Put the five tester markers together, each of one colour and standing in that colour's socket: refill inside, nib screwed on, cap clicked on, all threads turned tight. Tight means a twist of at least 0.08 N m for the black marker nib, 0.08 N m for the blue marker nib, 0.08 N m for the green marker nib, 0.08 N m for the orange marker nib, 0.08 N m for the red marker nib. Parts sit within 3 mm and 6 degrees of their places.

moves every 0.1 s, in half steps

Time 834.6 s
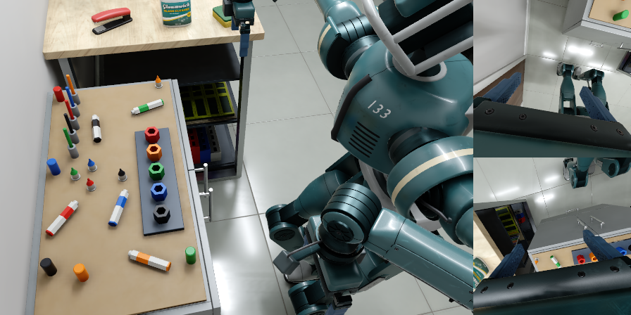C550 R505668495500600501519501402110e554641545 L538668324499600500482500598110e603619286

hold
B500499501
B500496505
B499493510
B499489515
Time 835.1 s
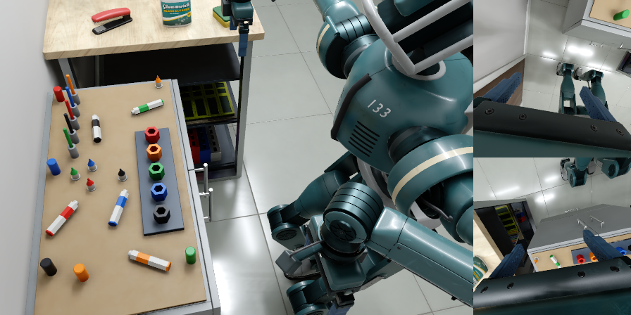C550 R504668495500600501521501402110e552641546 L539668324499600500480500598110e605619287

B498485520
B498481524
B498479528
B498476532
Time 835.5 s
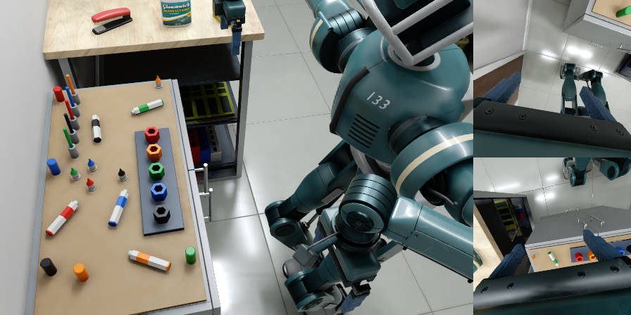C550 R498668496499600501527501404110e542641550 L545668328499600500473500596110e613619296

B498473536
B498470540
B497468542
B497467544
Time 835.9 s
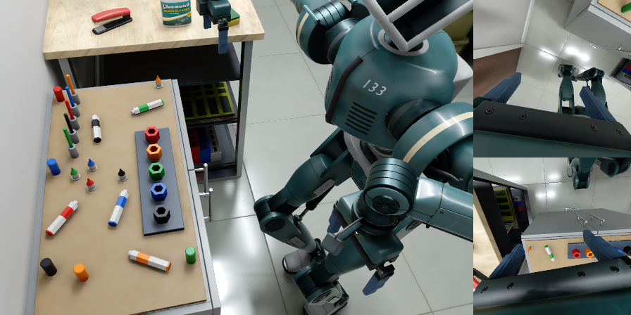C550 R487668496499600501539501408110e525641556 L554668336499600499462500592110e626619312

B498465547
B498464549
B497462550
B497462551
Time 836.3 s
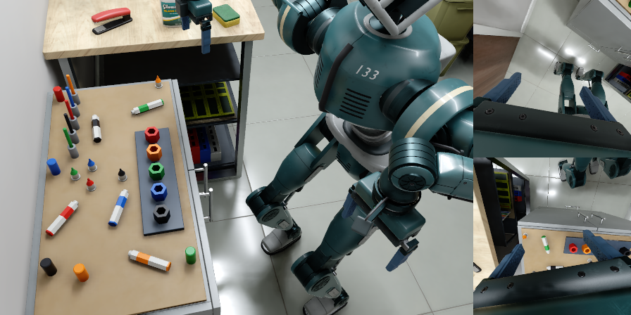C550 R474668495499600501552501415110e502641559 L565668346499600499448500586110e639619333

B497462550
B498462550
B498462550
B497464548
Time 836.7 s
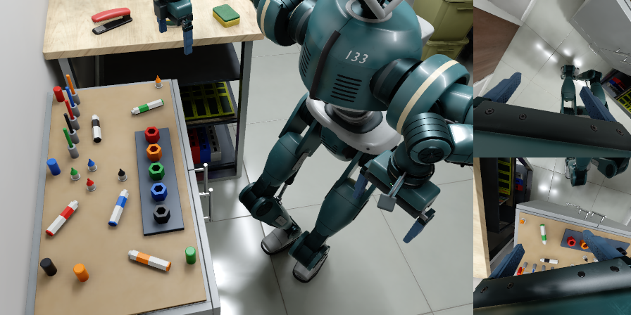C550 R461668492499600501565501424110e479641559 L573668359499600499436500577110e648619357

B497465547
B497466545
B498468542
B498471539
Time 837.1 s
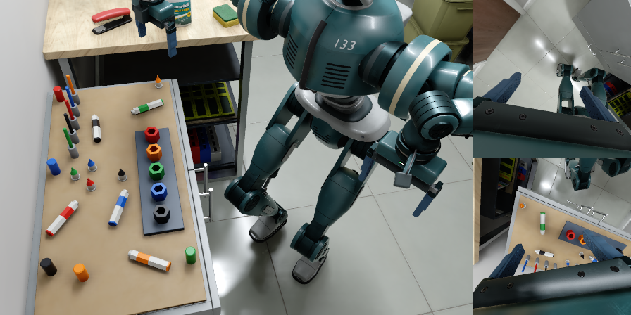C550 R450668487499600500575501434110e458641557 L579668371499600499426500567110e654619380

B498474536
B498476532
B498479528
B498482524
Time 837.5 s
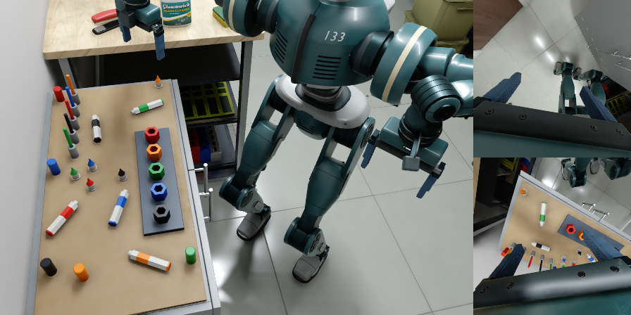C550 R442668483499600500581501441110e443641553 L583668380500600499419500559110e656619397

B499486519
B499489515
B499493510
hold
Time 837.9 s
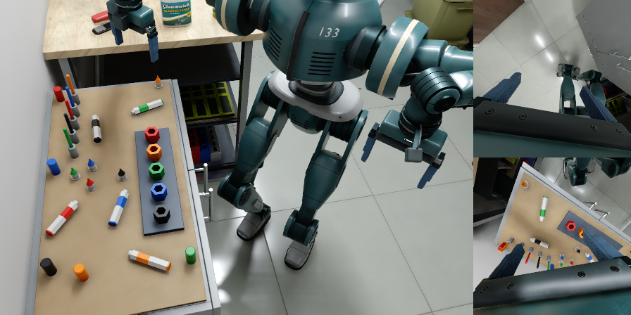C550 R438668480499600500584501445110e436641550 L584668385500600499417500555110e657619405

hold
hold
hold
hold
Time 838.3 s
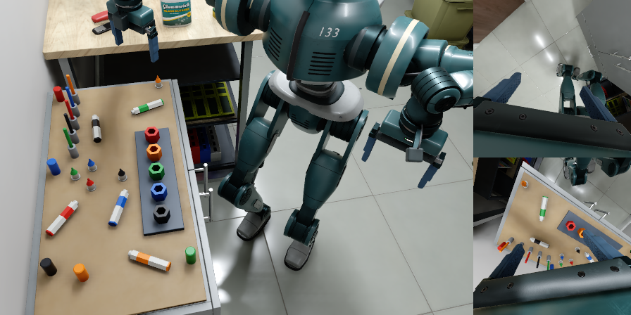C550 R439668480499600500584501445110e436641550 L584668385500600499417500555110e657619405

R499498489497516500460
R498500475493536499460
R494520454490556500460e491490485
R492542437486572499460e489494478
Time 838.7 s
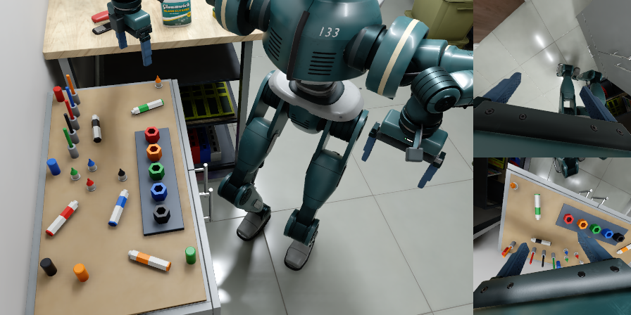C550 R438670475499600496568498427087e435639548 L584668385500600499417500555110e657619405

R493556427483580496460e489492475
R493554424482580493461
R491552426484580492500
R491554426482582490500
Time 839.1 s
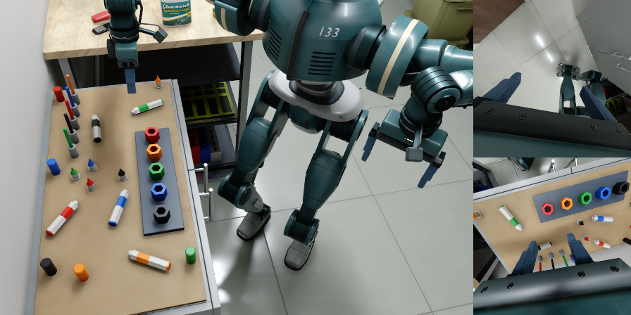C550 R437682458497599485513485402051e433636541 L584668385500600499417500555110e657619405

R493554427479580488500
R491554426479580485500
R491552426481578482500
R491552426481578479500
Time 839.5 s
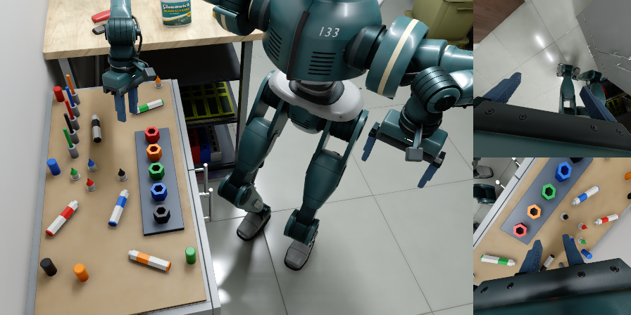C550 R435694442496596473453474415039e430633531 L584668385500600499417500555110e657619405

R490552427479578478500
R490552427478578477500e488520451
R491552426478576474500
R491552426480574471500
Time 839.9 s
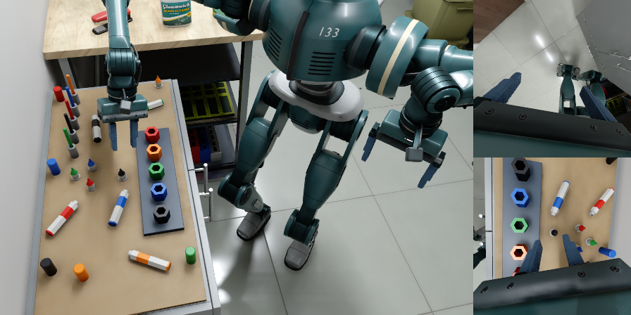C550 R433706425494592461411478461039e427636519 L584668385500600499417500555110e657619405

R493550427479572469500
R492550431479568469500
R492546450483552476500
R494540469490530487500
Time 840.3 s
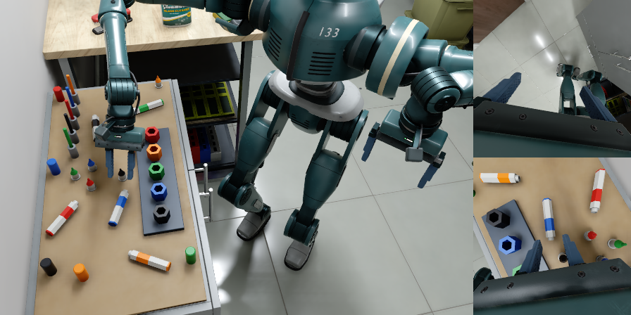C550 R432716412493588453400495505039e426642507 L584668385500600499417500555110e657619405

R497524485495514493500
hold
hold
hold
hold
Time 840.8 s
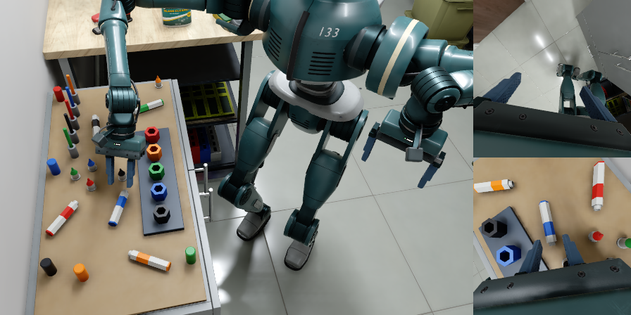C550 R432720409493587451401500515039e426643505 L584668385500600499417500555110e657619405

R500520487e502502478
R502538473499498502500
R501544470
R501540477
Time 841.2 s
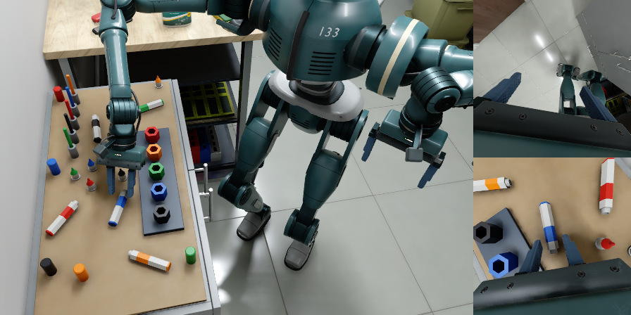C550 R432726404493586450401500514039e427646499 L584668385500600499417500555110e657619405

R500522487
R498506496
hold
hold
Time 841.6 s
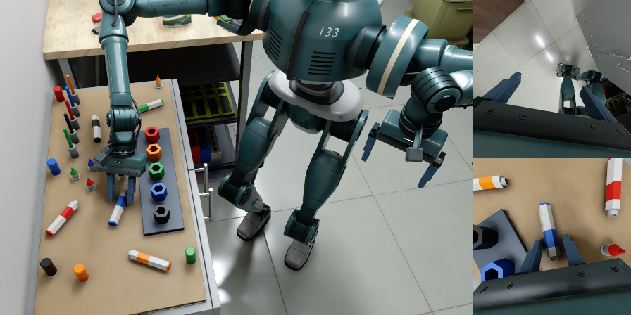C550 R432729403492586450401500514039e428647497 L584668385500600499417500555110e657619405

R500500500500500500461
hold
hold
hold
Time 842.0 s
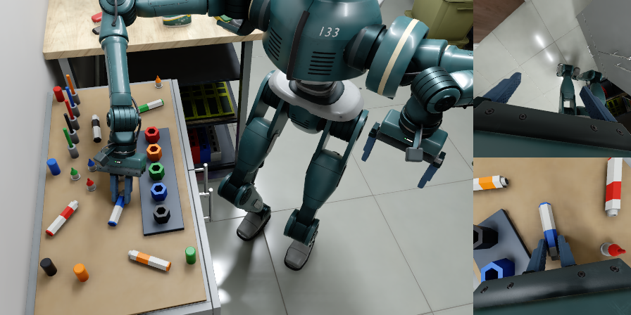C550 R432729403492586450401500514022e428647497 L584668385500600499417500555110e657619405

R502496501501502498500
R504480501501508486500
R507462501502518473500
R519454502505534453500
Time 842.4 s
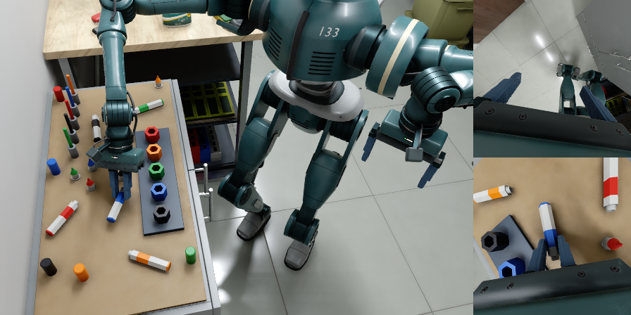C550 R434724403501588452404514525022e427646498 L584668385500600499417500555110e657619405

R532456505512546435500
R537458505517550429500
R539456506521550427500
R539454506527550429500
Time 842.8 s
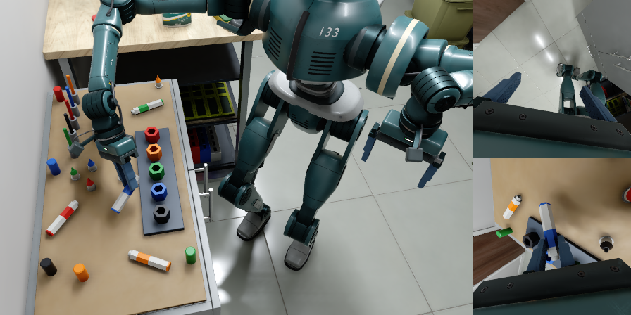C550 R442714405531585458440552561022e427647500 L584668385500600499417500555110e657619405

R539454506533550429500
R540454505536546431500
R539454506540544432500e503496484 Le502500501
R539452506547542433500
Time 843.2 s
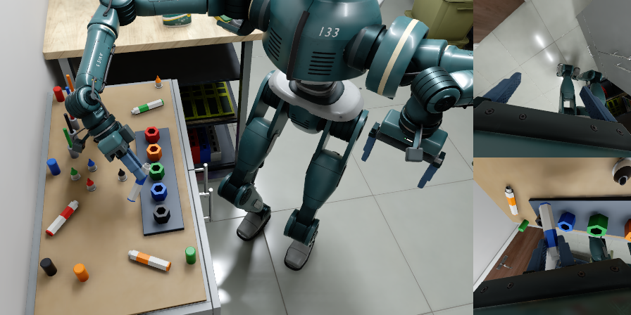C550 R450704406560572466494546589022e427647498 L584668385500600499417500555110e657619405

R536452506551538435500
R532460505547530443500
R526474503542524452500
R516504503534518465500
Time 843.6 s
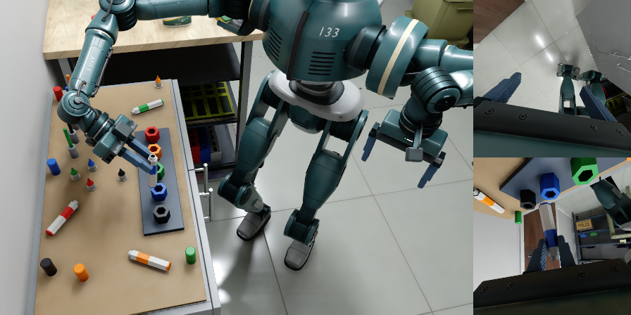C550 R457696407579554473526509596022e428648494 L584668385500600499417500555110e657618405

R506530502522510479500
R502526501510504490500
hold
hold
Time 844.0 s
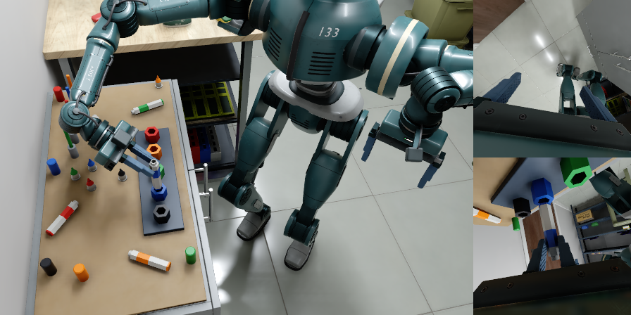C550 R457700407582551475530500595022e429651492 L584668385500600499417500555110e657618405

hold
hold
R500502500498500499500
R502502501
R502506501
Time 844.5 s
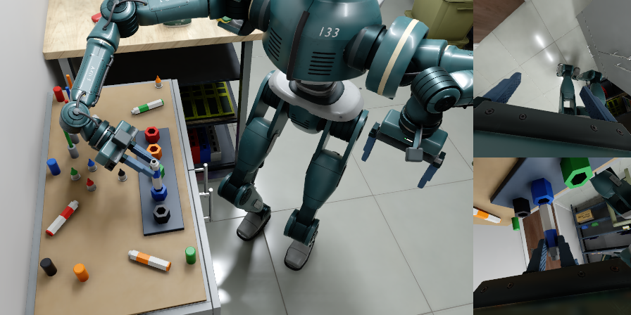C550 R457701408583550474530500596022e429652492 L584668385500600499417500555110e657618405

R500510500
R500512500
R500510500
R500510500
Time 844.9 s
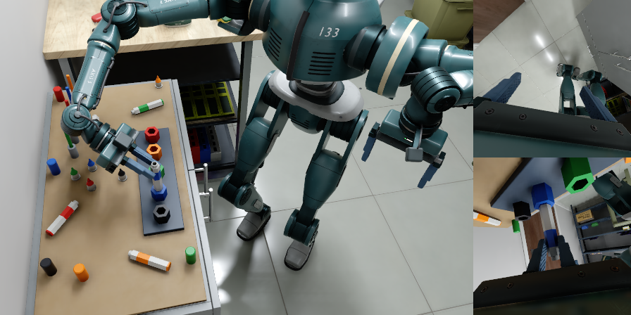C550 R457703408583550474530500596022e429653492 L584668385500600499417500555110e657618405

R500512500
R500512500
R500512500
R498512499
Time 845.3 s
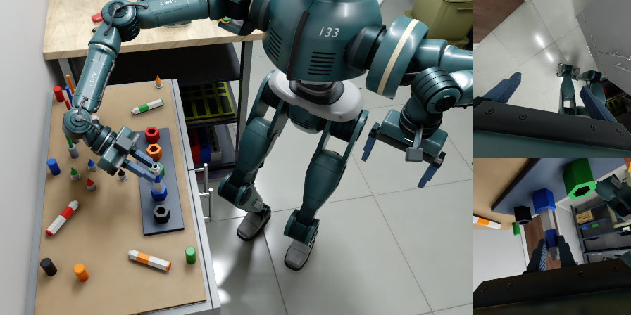C550 R457706408583550474530500596022e429654491 L584668385500600499417500555110e657618405

R498510499
R500510500
R500512500
R500512500
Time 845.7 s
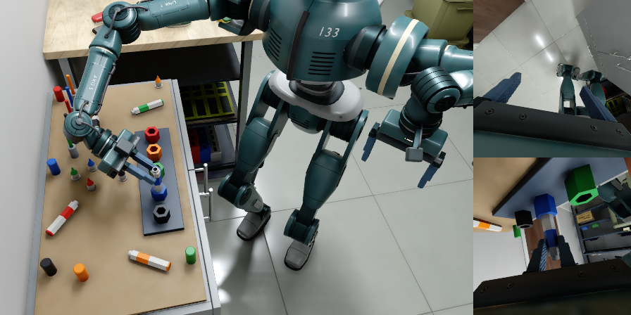C550 R457708407583550474530500596022e430655491 L584668385500600499417500555110e657618405

R500512500
R500510500
R500510500
hold
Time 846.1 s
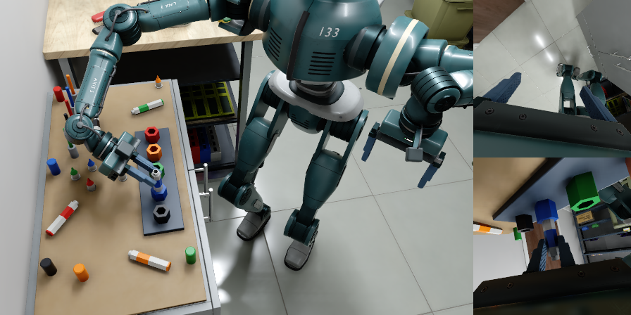C550 R457710407583550474530500595022e430657490 L584668385500600499417500555110e657618405

hold
R500502500500500500517
hold
hold
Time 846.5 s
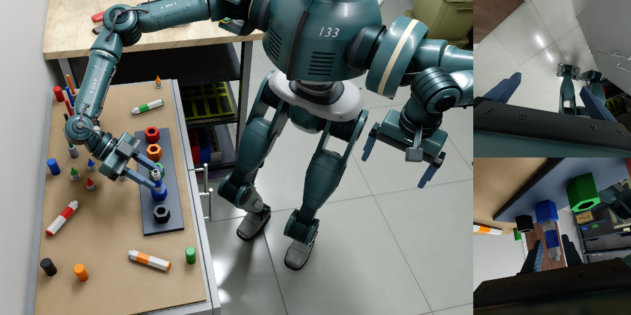C550 R457711407583550474530500595039e430657490 L584668385500600499417500555110e657618405

hold
R499496502
R485478506
R470460509499500502500
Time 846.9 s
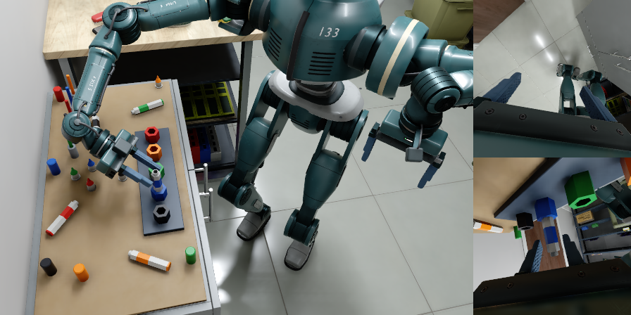C550 R455707408583550474530500595039e430656491 L584668385500600499417500555110e657618405

R468462505491496511500
R470478499482492524500
R455500492467482546500
R433520487456474562500
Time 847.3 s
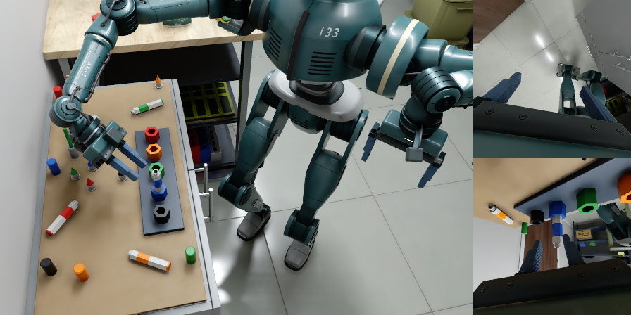C550 R446705407570565471517525595039e429651493 L584668385500600499417500555110e657618405

R420528484454466571500e497474503
R416526483458462577500
R417526481464458579500
R416524483468456580500
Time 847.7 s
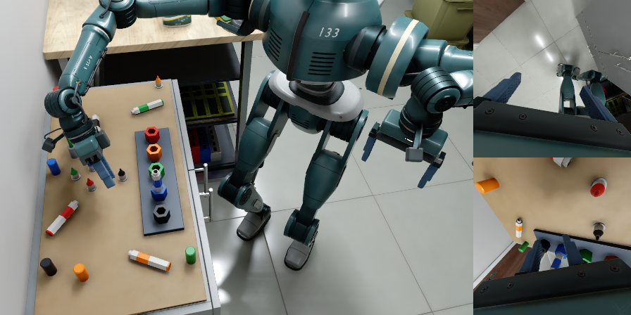C550 R428711403536586463467549581039e428646494 L584668385500600499417500555110e657619405

R415524484475452581500
R415522484481452583500
R417520484488452581500
R422518485493454577500
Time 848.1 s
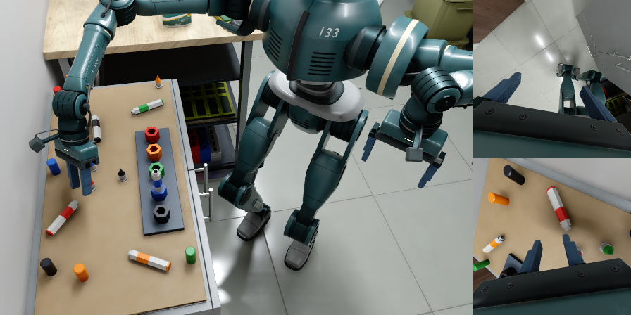C550 R411715400500590457422527557039e428644494 L584668385500600499417500555110e657619405

R441522487497466560500
R465526492499480536500
R484520497502492517500
hold
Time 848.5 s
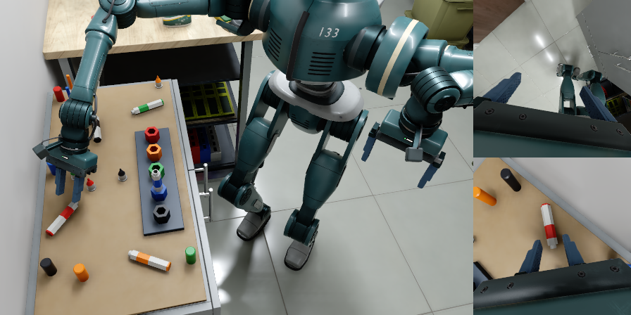C550 R402720398479587455409500541039e429645492 L584668385500600499417500555110e657619405

hold
hold
R498522493
R498542483
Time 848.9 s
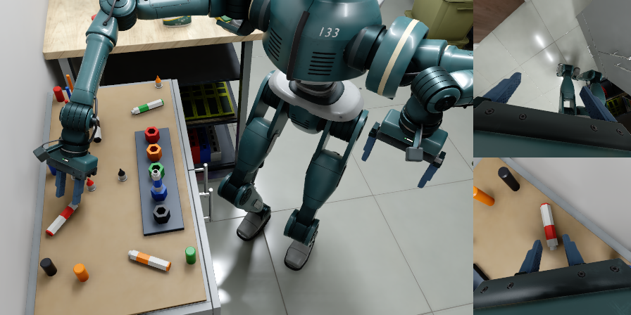C550 R402723397479587455409500542039e429646491 L584668385500600499417500555110e657619405

R497546479
R492538481
R496524489
hold
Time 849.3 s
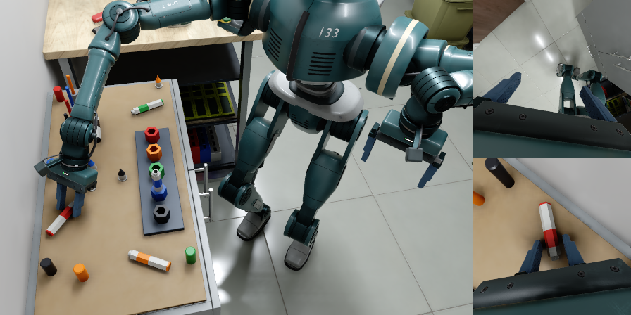C550 R401730394479587455409500542039e431651485 L584668385500600499417500555110e657619405

hold
hold
R499500502499500502461
hold
R500500500
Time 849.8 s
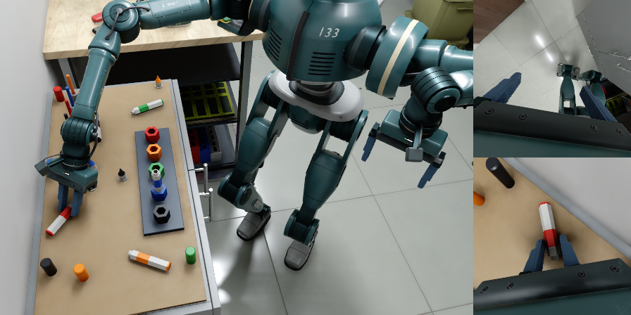C550 R401729394479586454409500542025e431651485 L584668385500600499417500555110e657619405

hold
R501494498500502497500
R501464498500506490500
R503428503501510480500e494466513
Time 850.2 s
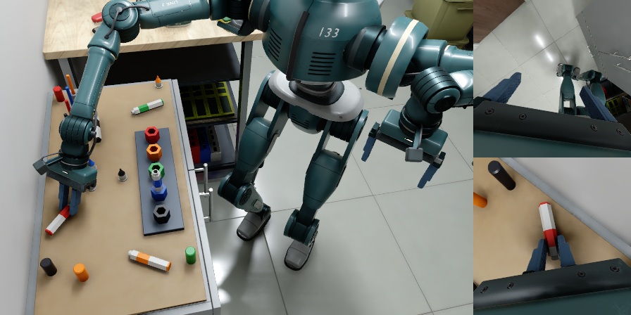C550 R401728394480587455410501543022e431650486 L584668385500600499417500555110e657619405

R514404514501520464500
R527398533501530449500
R552424566505538434500
R572454595510544422500
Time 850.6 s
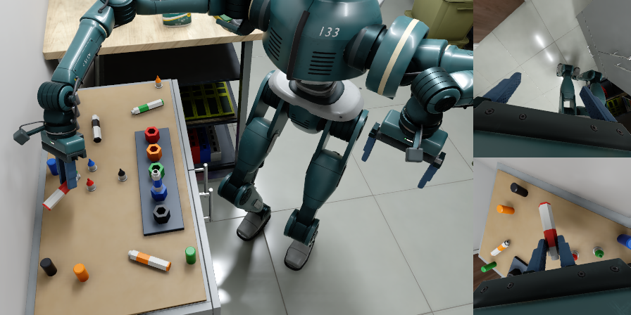C550 R408706402504591458428532562022e428642495 L584668385500600499417500555110e657618405

R580474610516546420500
R582480614522546420500
R584480616529544420500e498506587
R584480616534540421500e505502585
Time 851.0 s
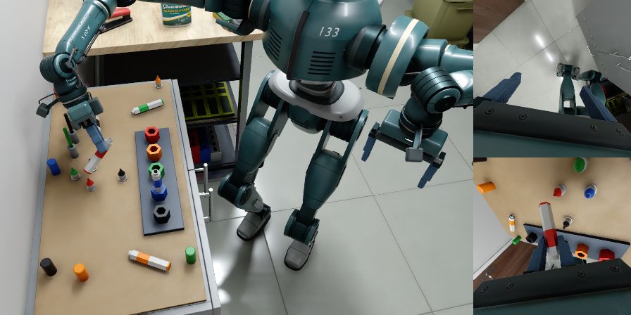C550 R425701426543583463479548585022e426643517 L584668385500600499417500555110e657618405

R584478616540538424500e509510583
R581478613544534425500
R569480601545526433500
R558488587541520443500
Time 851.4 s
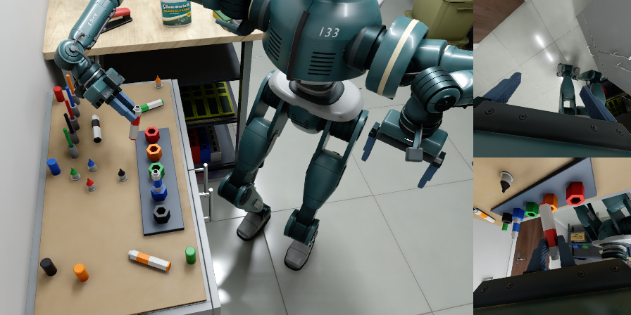C550 R442696450574560471522519596022e429646534 L584668385500600499417500555110e657619405

R536514553528512463500
R513536521514506480500
R503530505506502492500
hold
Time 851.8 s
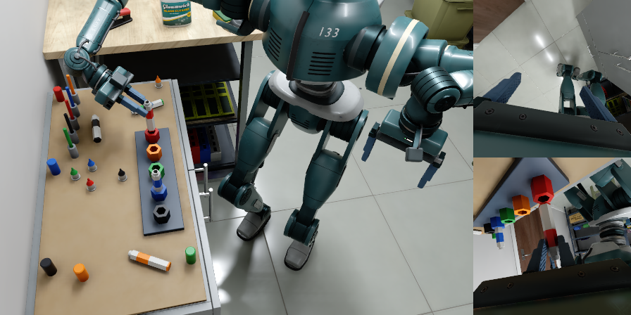C550 R446700457583549474530501595022e430648537 L584668385500600499417500555110e657618405

hold
hold
hold
R497502500
R497502500502500501500
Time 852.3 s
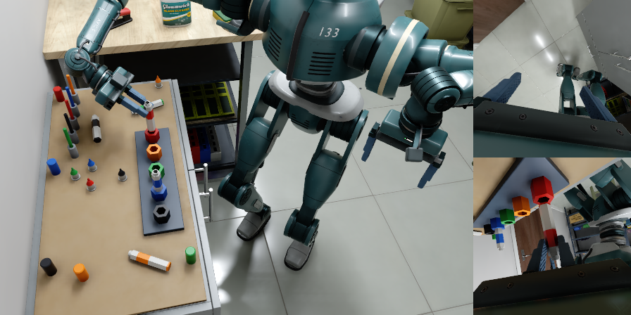C550 R446701457583550474530501595022e430648537 L584668385500600499417500555110e657618405

R499506502
R500510500
R500512500
R500512500
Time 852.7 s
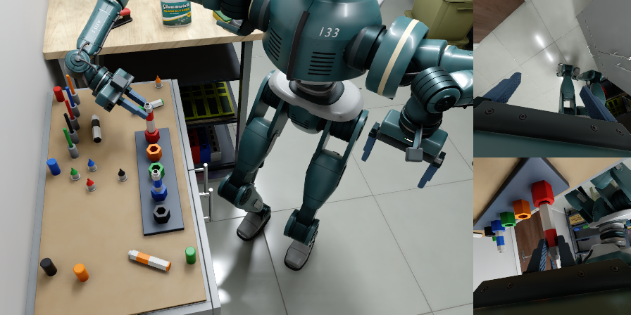C550 R446702457582550474530500595022e430648536 L584668385500600499417500555110e657618405

R500512500
R500512500
R500512500
R500510500
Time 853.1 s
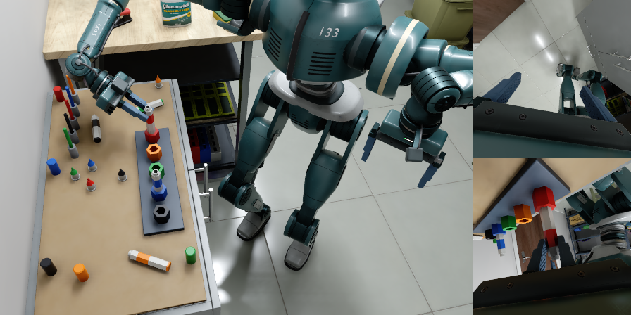C550 R446705457582550474530500595022e430649535 L584668385500600499417500555110e657618405

R500510500
R500512500
R500512500
R500510500
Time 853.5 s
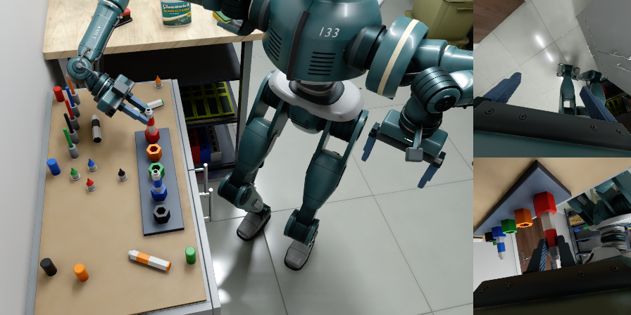C550 R446707457582550474530500596022e429649534 L584668385500600499417500555110e657618405

R500510500
R499512502
R499512502
R500510500
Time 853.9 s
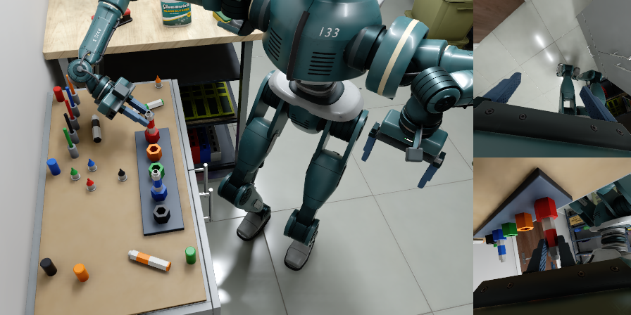C550 R446710457582550474530501595022e429650534 L584668385500600499417500555110e657618405

R500506500
hold
hold
R500502500502500501513
